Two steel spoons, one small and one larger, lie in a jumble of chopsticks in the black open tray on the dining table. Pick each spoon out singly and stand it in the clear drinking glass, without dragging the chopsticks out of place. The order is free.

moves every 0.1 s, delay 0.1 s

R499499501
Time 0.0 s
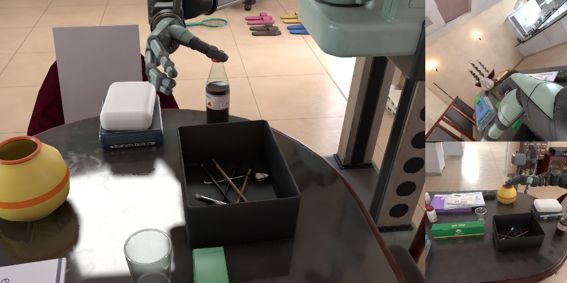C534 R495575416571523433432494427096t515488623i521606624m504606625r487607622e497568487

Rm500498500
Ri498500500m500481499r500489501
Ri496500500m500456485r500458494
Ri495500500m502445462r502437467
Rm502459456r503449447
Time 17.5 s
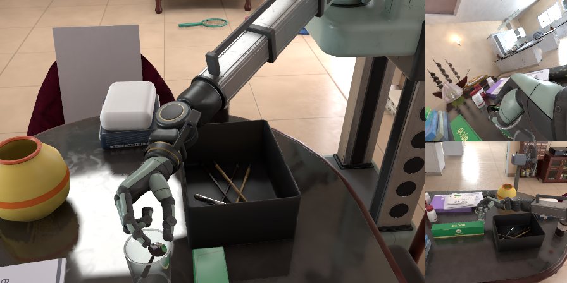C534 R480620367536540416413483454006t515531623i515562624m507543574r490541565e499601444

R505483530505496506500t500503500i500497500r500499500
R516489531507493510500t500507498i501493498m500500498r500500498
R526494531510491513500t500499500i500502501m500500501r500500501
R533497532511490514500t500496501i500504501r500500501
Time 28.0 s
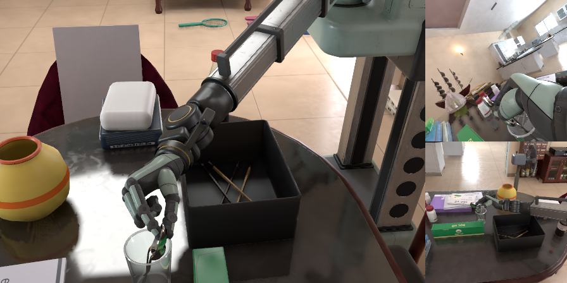C534 R484615362532532411412476460000t515541624i517553625m507545562r490544555e504602439

hold
Rt502508497i501491497
Rt501503499i501497499
Rt500499500i500501500
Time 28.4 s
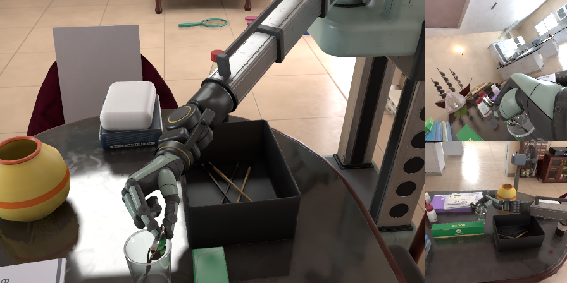C534 R484615362532532411412476460000t515540624i516553626m507545562r490544555e504602439

hold
Ri500501500
Rt500499500i500501500
Rt500497500i499503500
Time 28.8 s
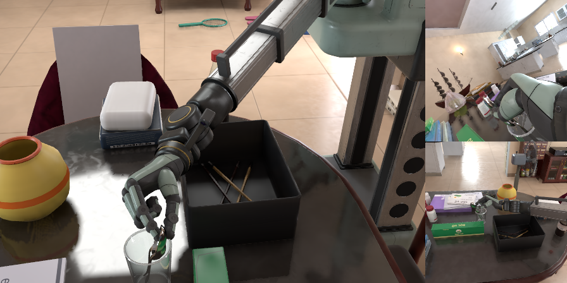C534 R484615362532532411412476460000t515539624i516555626m507545562r490544555e504602439

Rt500492500i499508499m500499503r500499503
Rt500490500i499510499m500499504r500499505
Ri499508500m500499508r500499505
Rm500500504r500499505
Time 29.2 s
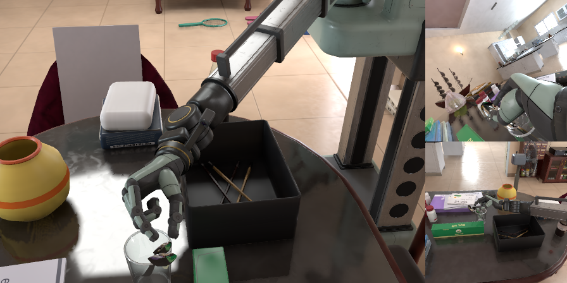C534 R484615362532532411412476460009t515530624i515565625m507544567r490543560e504602439

Rr500499505
Rm500500502r500499504
R499498503i500499500r500498503
R497496506
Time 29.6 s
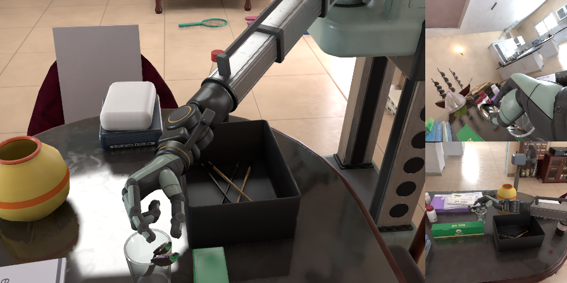C534 R484615362532532411412476460011t515528624i515566625m507544570r490541565e504602439

R495491512m500500502r500499501
R493486518t500498501i500502500
R491478524501500500500t500494501i500506500m499500502
R490471529502500501500t500498500i500502500m499500502
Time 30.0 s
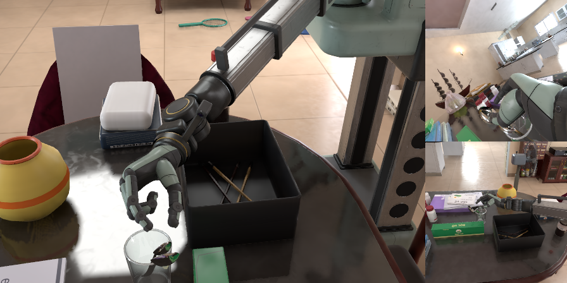C534 R482611367532533411412476460014t515526625i515568625m507544572r490540566e503598444

R489464531504500502500t500496500i500503500m500500502
R489461532506500502500t500499500i499500500
R488460532507500503500t500496500i500504500m500500501
R488462531507500503500t500494500i500507500
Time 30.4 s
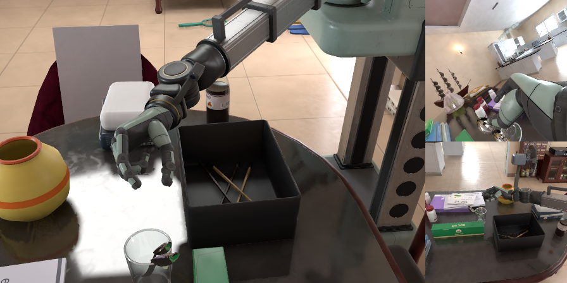C534 R478598378531539413412476458019t515523625i515570626m506543574r490540566e501584454

R491469525506500502500t500491500i500510500
R493478517504500501500t500489500i500511500
R497488509t500488500i500511500
R498494504501500500500t500489500i500509500
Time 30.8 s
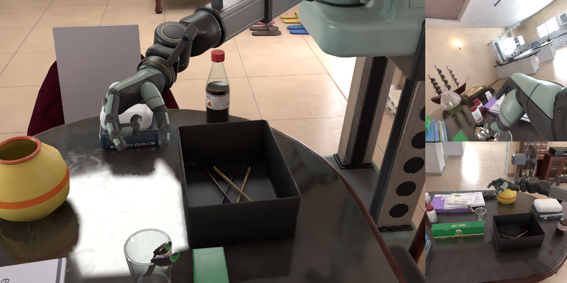C534 R476590385530545416413477457037t515511625i515583626m506543574r490540566e499574460

R499498502i500506500
hold
hold
hold
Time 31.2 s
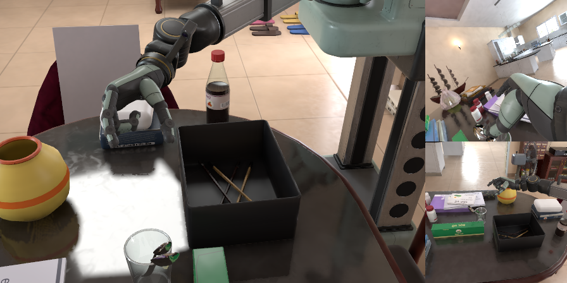C534 R476590385530545416413477457047t515504625i515589626m506543574r490540566e499574460

hold
hold
hold
hold
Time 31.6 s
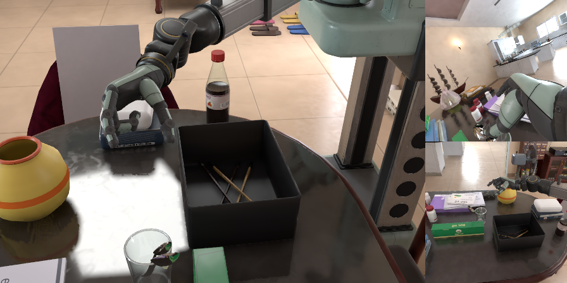C534 R476590385530545416413477457048t515504625i515589626m506543574r490540566e499574460

hold
hold
hold
hold
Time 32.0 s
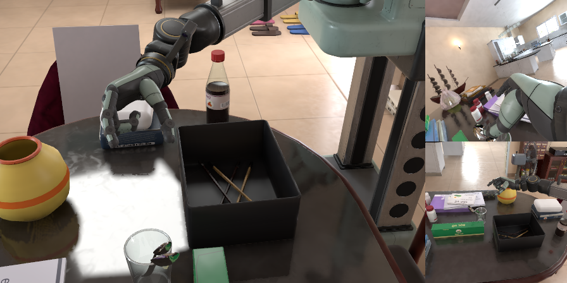C534 R476590385530545416413477457048t515504625i515589626m506543574r490540566e499574460

done
